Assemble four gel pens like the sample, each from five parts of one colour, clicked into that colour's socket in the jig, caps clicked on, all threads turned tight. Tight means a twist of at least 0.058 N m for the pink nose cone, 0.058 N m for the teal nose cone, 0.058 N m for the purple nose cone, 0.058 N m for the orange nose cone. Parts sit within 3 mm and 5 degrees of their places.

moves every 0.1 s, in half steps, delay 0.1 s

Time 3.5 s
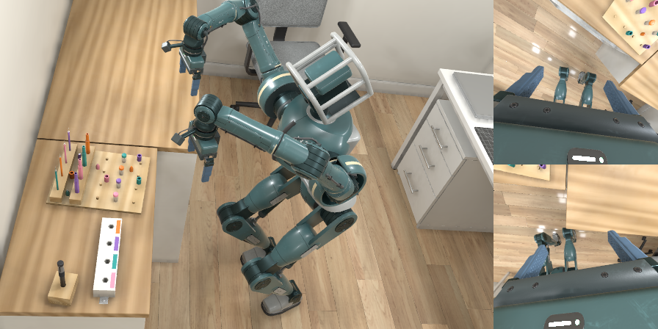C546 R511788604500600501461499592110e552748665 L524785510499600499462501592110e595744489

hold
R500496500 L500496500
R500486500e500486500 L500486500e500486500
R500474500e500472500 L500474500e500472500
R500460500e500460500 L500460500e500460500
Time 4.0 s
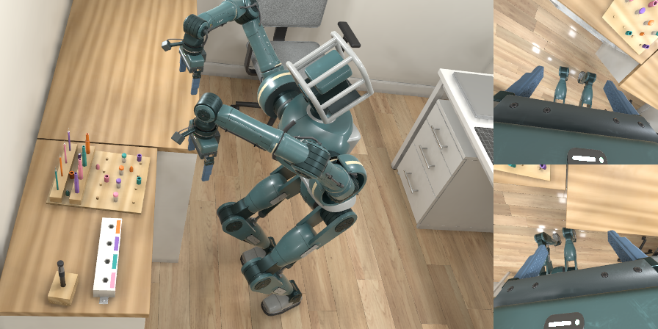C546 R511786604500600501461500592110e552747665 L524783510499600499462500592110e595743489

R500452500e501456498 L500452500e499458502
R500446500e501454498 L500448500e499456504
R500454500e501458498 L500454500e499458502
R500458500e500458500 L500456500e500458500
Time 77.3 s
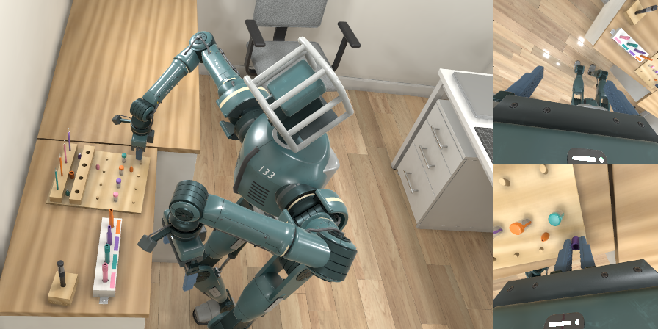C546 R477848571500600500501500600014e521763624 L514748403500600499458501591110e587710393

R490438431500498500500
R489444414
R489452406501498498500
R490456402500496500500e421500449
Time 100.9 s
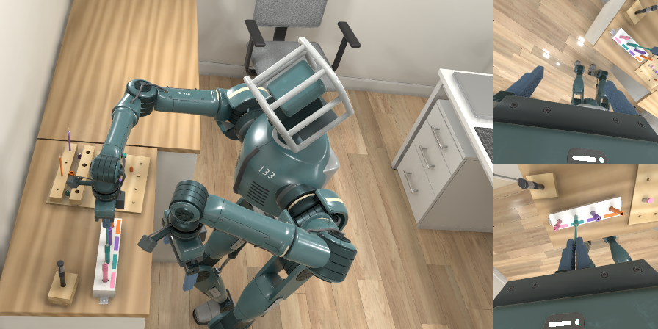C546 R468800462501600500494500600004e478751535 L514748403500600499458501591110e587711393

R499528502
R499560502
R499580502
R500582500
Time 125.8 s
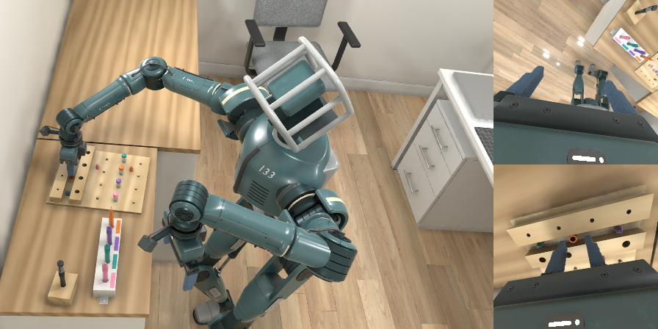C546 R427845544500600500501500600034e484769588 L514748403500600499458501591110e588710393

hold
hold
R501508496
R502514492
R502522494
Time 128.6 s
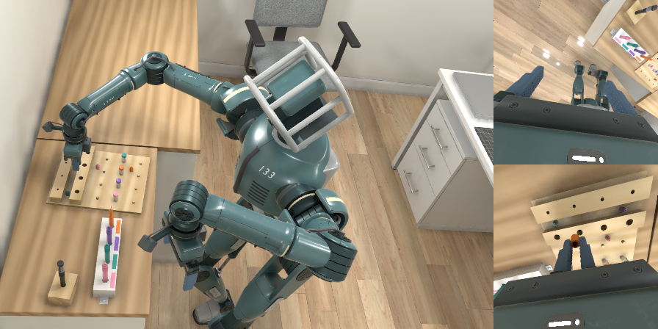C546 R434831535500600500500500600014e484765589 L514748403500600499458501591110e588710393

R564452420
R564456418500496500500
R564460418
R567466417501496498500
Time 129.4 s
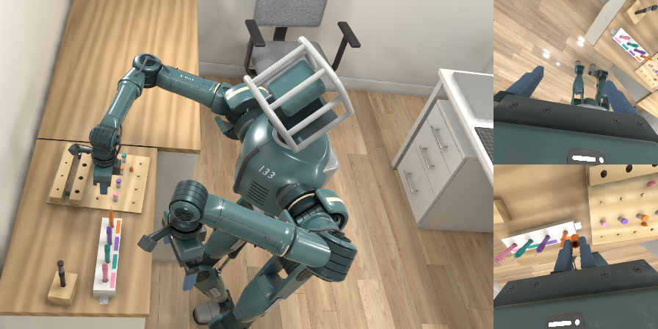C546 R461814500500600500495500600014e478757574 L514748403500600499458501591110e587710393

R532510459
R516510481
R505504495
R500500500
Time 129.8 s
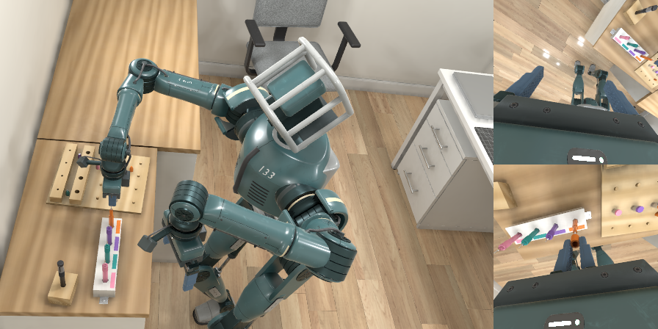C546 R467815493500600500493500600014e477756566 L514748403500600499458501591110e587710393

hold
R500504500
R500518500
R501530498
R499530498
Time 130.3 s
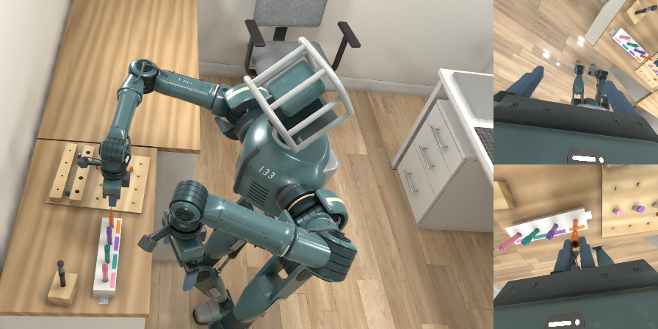C546 R467817493500600500493500600014e477757566 L514748403500600499458501591110e587710393

R498522499
R500514500
R500508500
R500508500
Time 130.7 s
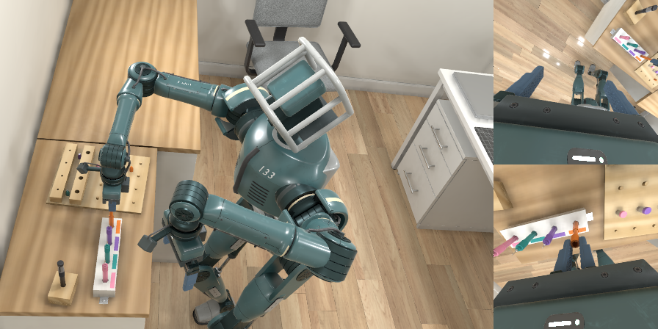C546 R467822492500600500494500600014e476760566 L514748403500600499458501591110e587710393

R500508500
hold
hold
R500500500
R500492500
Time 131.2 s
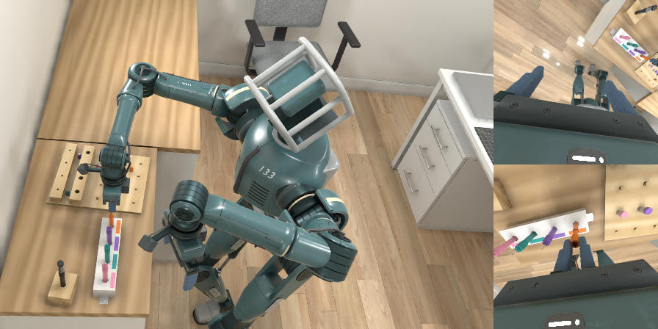C546 R467822492500600500494500600014e476760566 L514748403499600499458501591110e587710393

R500484500
R500478500
R500484500
hold
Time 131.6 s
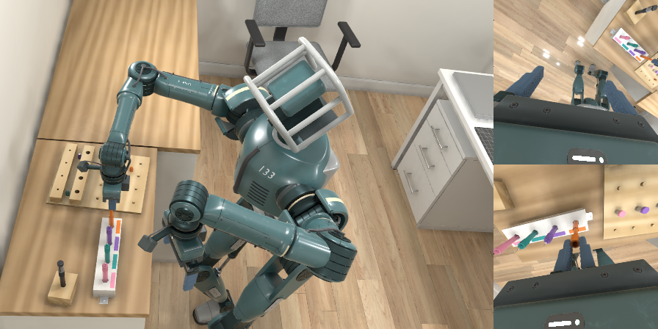C546 R467819492500600500493500600014e476759566 L514748403500600499458501591110e587710393

hold
hold
R499504502
R501506502
R502512501
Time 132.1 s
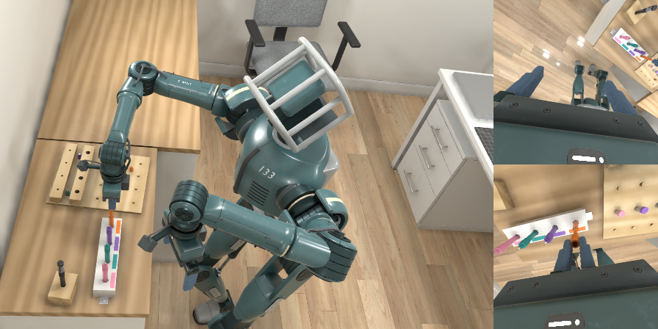C546 R467819492500600500493500600014e476759566 L514748403500600499458501591110e587710393

R500514500
R500514500
R500510500
R500508500
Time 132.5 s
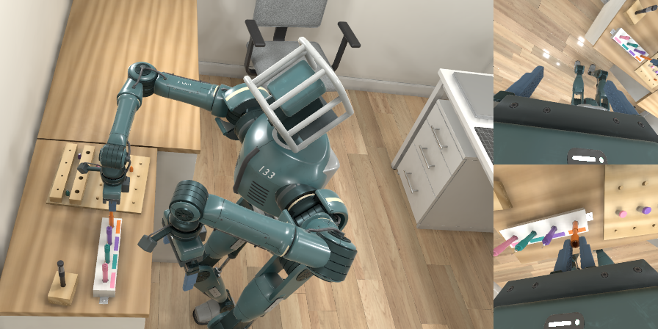C546 R467822493500600500493500600014e476760566 L514748403500600499458501591110e587710393

R500508500
hold
hold
hold
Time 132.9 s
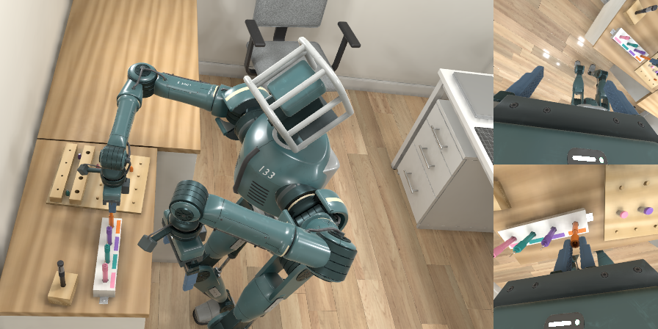C546 R467823493500600500494500600014e476760566 L514748403500600499458501591110e587710393

R499522502
R499542502
R500540500
R498520499
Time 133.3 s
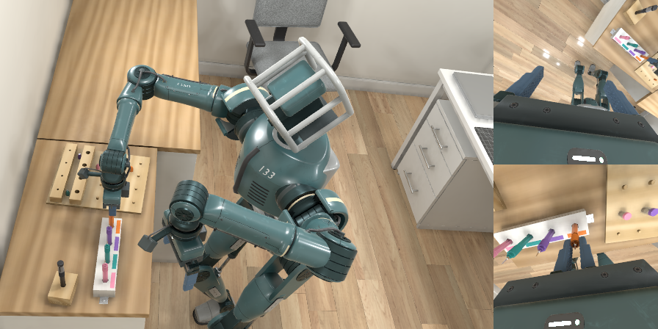C546 R467829493500600500493500600014e476762566 L514748403500600499458501591110e587710393

hold
R500502500500500500520
hold
hold
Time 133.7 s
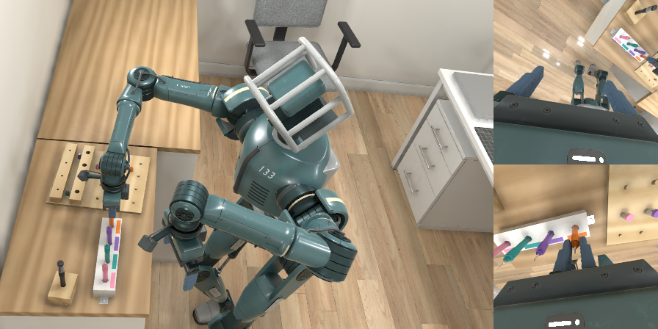C546 R467830493500600500494500600021e476764566 L514748403500600499458501591110e587710393

hold
hold
hold
R500486500
R500470500
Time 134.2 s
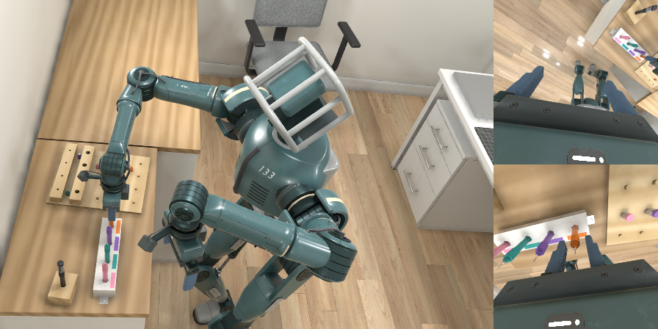C546 R467830493500600500494500600034e476764566 L514748403500600499458501591110e587710393

R500450500
R499442504500500500496
R493452519
R487470538500502500500
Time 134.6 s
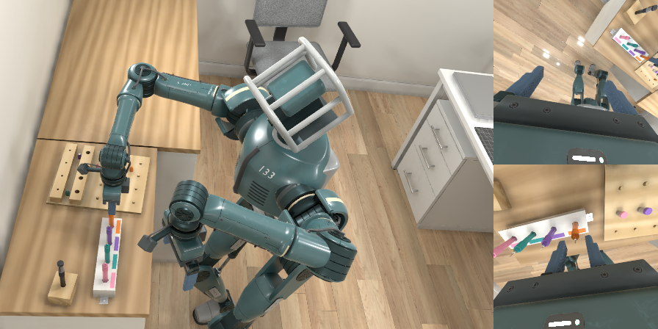C546 R467821493500600500493500600032e476760567 L514748403500600499458501591110e587710393

R478494564e515492558
R470512585500502500500e521502572
R467526595501504498500e527510580
R467532597501504498500e530514573
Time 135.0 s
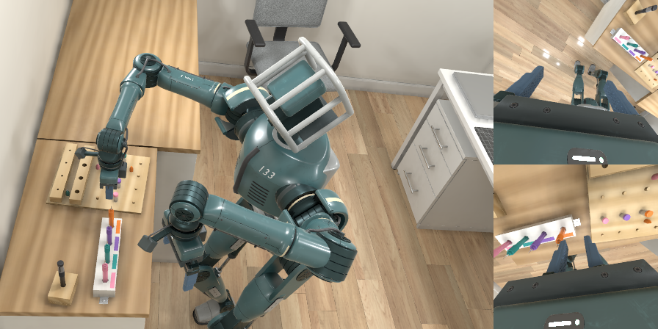C546 R462819505500600500495500600030e479758578 L514748403500600499458501591110e587710393

R466538592500504500500e533514569
R466540592e534514564
R468540591500502500500
R468544591502504501500
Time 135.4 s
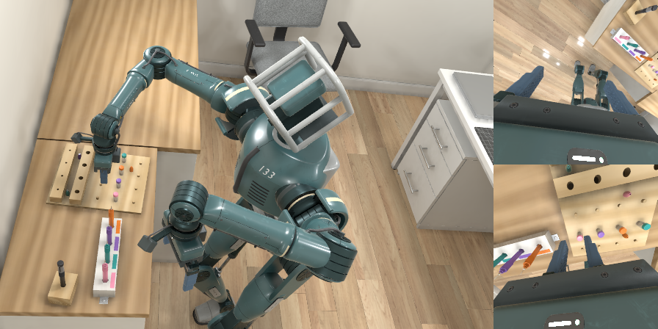C546 R455826525500600499497501600030e486761592 L514748403500600499458501591110e588710393

R470546587
R470548587500504500500
R470552585
R473552575500502500500
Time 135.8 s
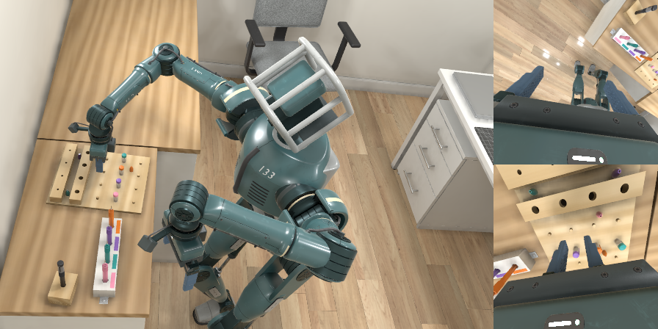C546 R450834541500600500499500600030e493765602 L514748403500600499458501591110e587710393

R481546555
R489536532
R496518513
R499506504
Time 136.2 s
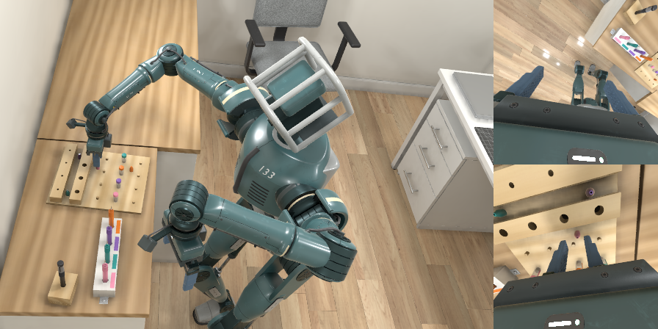C546 R444845556501600500500500600030e495767605 L514748403500600499458501591110e587710393

R500500500500502500500
hold
R500504500
R500524500
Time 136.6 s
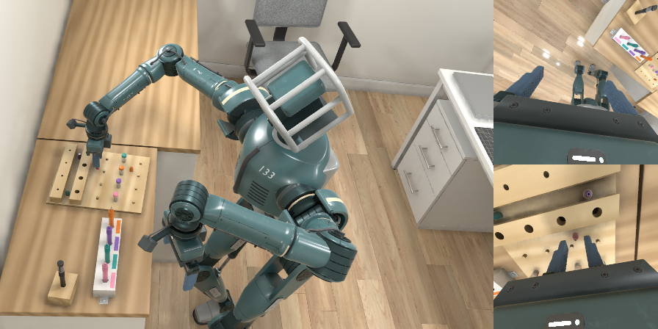C546 R444846557501600500501500600030e495767605 L514748403500600499458501591110e587710393

R501542498
R501536498
R498520499
hold
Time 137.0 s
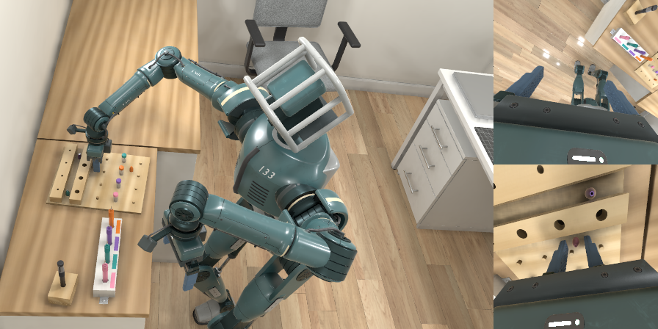C546 R444852556501600500501500600030e494769604 L514748403500600499458501591110e587710393

hold
hold
R500500500500500500470
hold
hold
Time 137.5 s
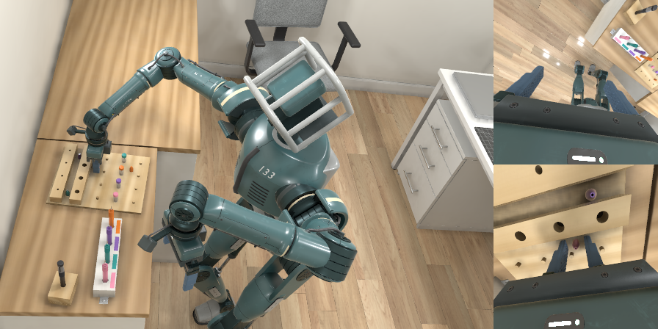C546 R444853556501600500501500600030e494769604 L514748403500600499458501591110e587710393

hold
hold
hold
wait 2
R500488500
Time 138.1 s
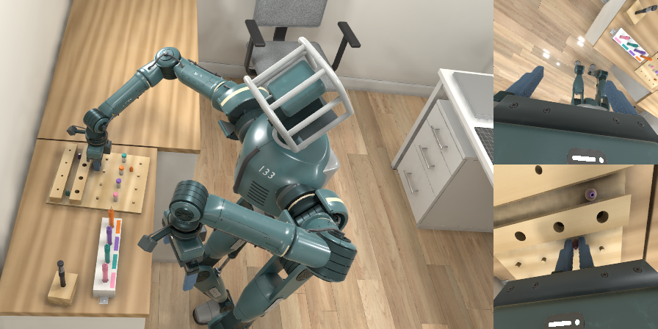C546 R444853556501600500501500600012e494769604 L514748403500600499458501591110e587710393

R501472498
R504446487500496500500e504478507
R506424472500492500500e499472502
R511418451500486500500
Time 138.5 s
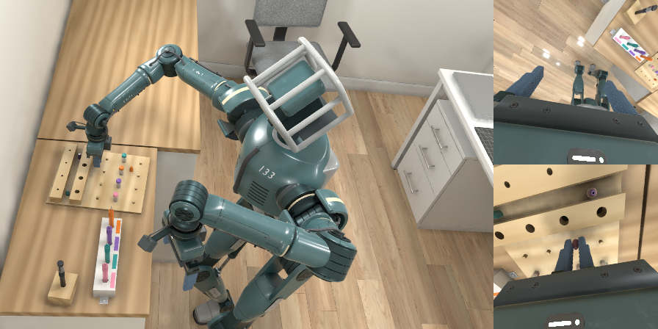C546 R445845554500600499499501600012e495767604 L514748403500600499458501591110e587710393

R515424431500480500500
R519436418502476501500
R518442412501474498500
R521450404501472498500
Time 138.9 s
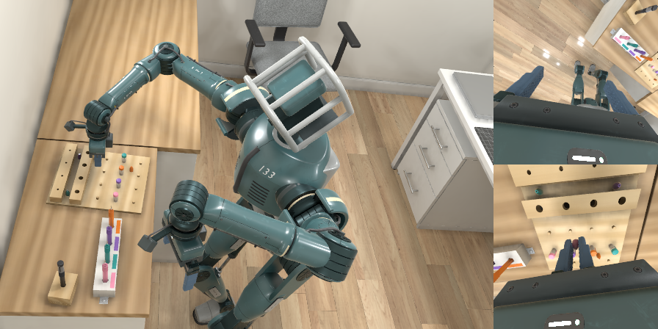C546 R448830540500600500485500599012e492763601 L514748403500600499458501591110e588710393

R523458403500470500500
R521462402500470500500
R522464400500470500500e464480428
R522468398498470499500e467482424
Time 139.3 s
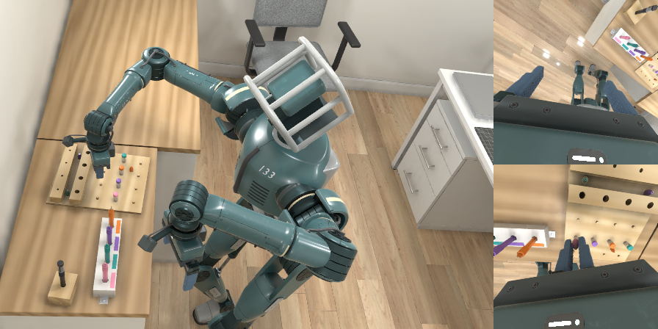C546 R453821519501600500464500593012e484761589 L514748403500600499458501591110e588710393

R522472398498470499500e471486419
R523476396500470500500e474490414
R523478396500470500500e478488407
R523480396500468500500e485490406
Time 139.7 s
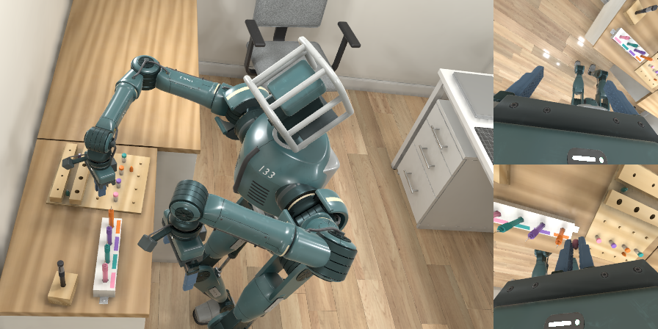C546 R457815498501600500444500583012e478757572 L514748403500600499458501591110e587710393

R523484394498468499500e490492402
R523488396498470499500
R523490394498470501500
R524494392499468502500
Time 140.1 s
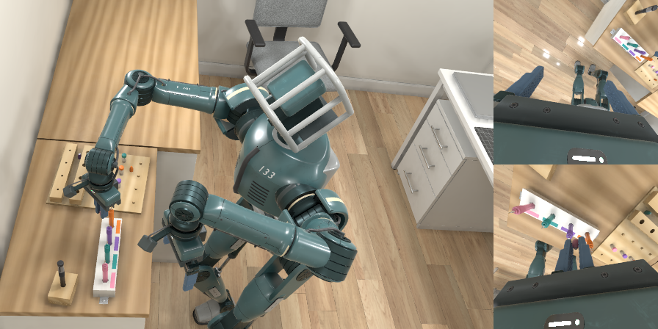C546 R462812476501600500427501568012e476756551 L514748403500600499458501591110e587710393

R523500396500468500500
R522508398500470500500
R521518404499472502500
R515526430498478501500
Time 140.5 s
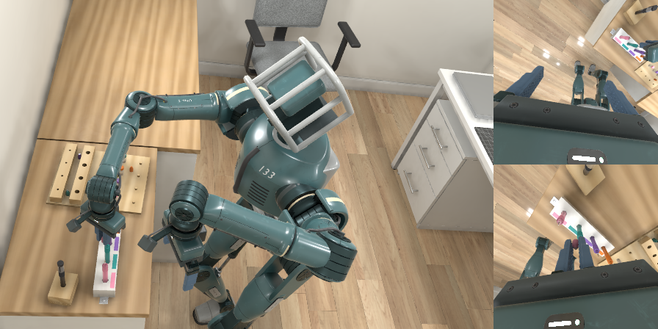C546 R467812454501600501413501550012e479756529 L514748403500600499458501591110e587710393

R509528461498488499500
R502520486
R499508496499498502500
hold
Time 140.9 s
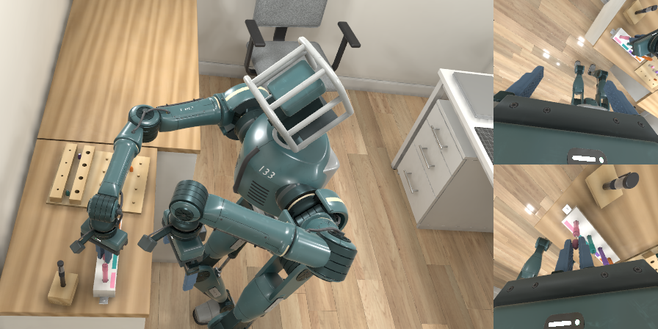C546 R469817446501600500410501543012e483759519 L514748403500600499458501591110e587710393

R499500502
hold
R499502502
R499518502
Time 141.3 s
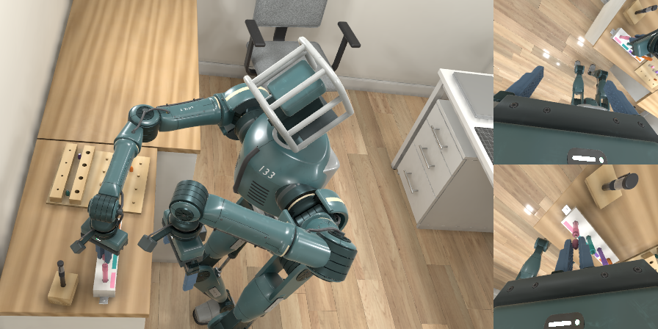C546 R469817446500600500409500542012e483759519 L514748403500600499458501591110e587710393

R499534504
R499534502
R500522500
R500514500
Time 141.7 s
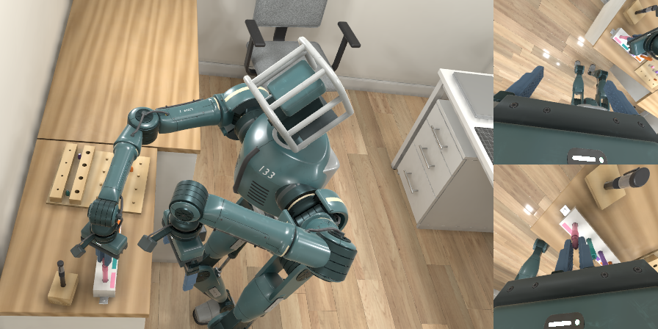C546 R469823446501600500409500543012e483762520 L514748403500600499458501591110e587710393

R500510500
R500510500
R500510500
hold
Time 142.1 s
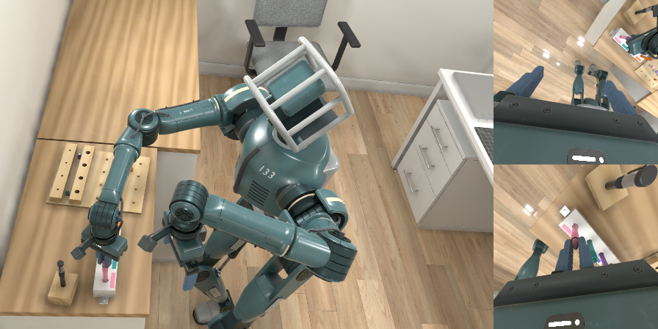C546 R469825446500600500409500543012e483763519 L514748403500600499458501591110e587710393

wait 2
R499500502
R499492502
R500482500
R500478500
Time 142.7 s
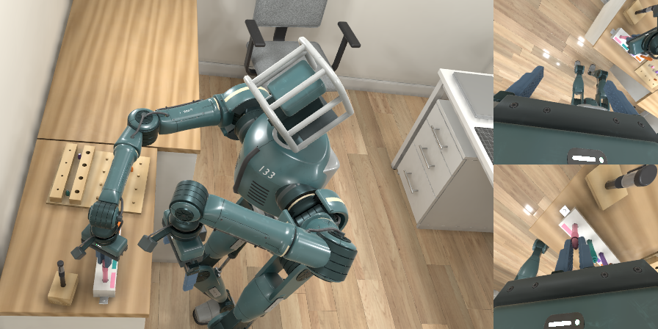C546 R469824447500600500409500543012e483763520 L514748403500600499458501591110e588710393

R500484500
R500494500
hold
hold
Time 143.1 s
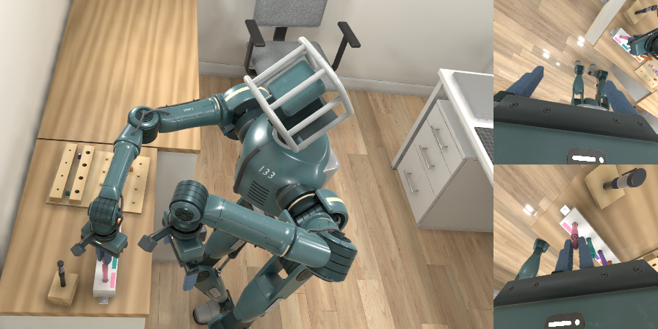C546 R469821447500600500409500542012e483761520 L514748403500600499458501591110e587710393

R501504498
R501508498
R501512498
R501514498
R500514500
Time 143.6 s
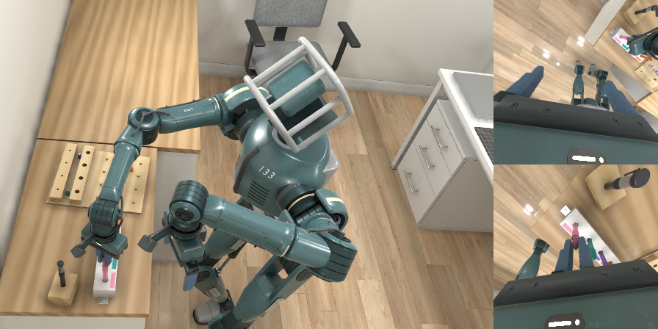C546 R469822446500600500409500542012e483762519 L514748403500600499458501591110e587710393

R500510500
R500508500
R500510500
hold
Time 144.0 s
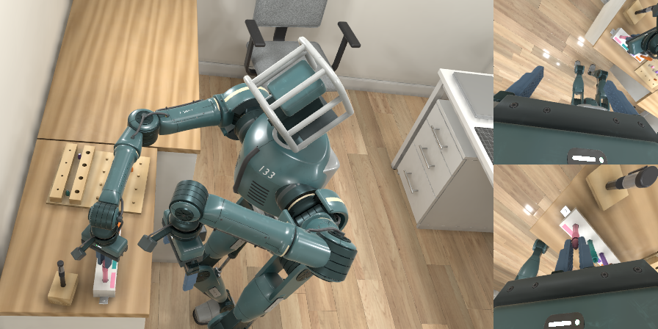C546 R469825446500600500409500542012e483763519 L514748403500600499458501591110e587710393

hold
hold
R500500500
R500492500
R500482500
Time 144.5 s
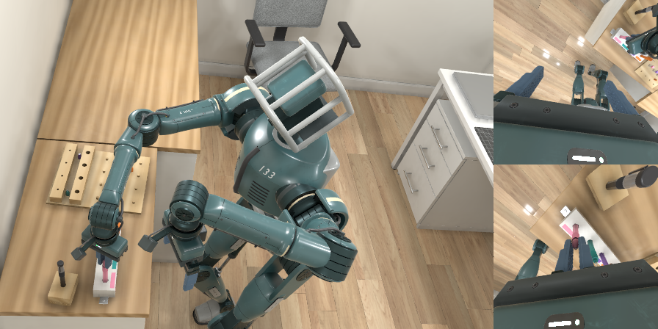C546 R469825446500600500409500542012e483763519 L514748403500600499458501591110e588710393

R500478500
R500486500
hold
hold
